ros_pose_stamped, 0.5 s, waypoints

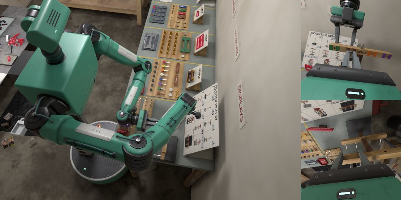R 586 -10 285, -21 0 -98, 1 -100 0, 50. L 518 -39 277, 100 0 0, 0 -100 -1, 9. Base. Camera 538 -515 1299, -8 51 -85, 99 17 1
right_pose: {position: {x: 0.5856, y: -0.0100, z: 0.2847}, orientation: {x: 0.995, y: 0.004, z: -0.104, w: 0.002}}
right_gripper: {position: 0.0504}
left_pose: {position: {x: 0.5176, y: -0.0392, z: 0.2766}, orientation: {x: -0.706, y: 0.001, z: -0.708, w: 0.003}}
left_gripper: {position: 0.0095}
base: {forward: 0.0000, left: 0.0000, turn_left: 0.000}

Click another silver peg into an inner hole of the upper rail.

right_pose: {position: {x: 0.5816, y: -0.0100, z: 0.2846}, orientation: {x: 0.995, y: 0.004, z: -0.104, w: 0.002}}
left_pose: {position: {x: 0.5303, y: -0.0391, z: 0.2767}, orientation: {x: -0.706, y: 0.001, z: -0.708, w: 0.002}}
left_gripper: {position: 0.0005}
base: {forward: 0.0001, left: -0.0001, turn_left: 0.000}
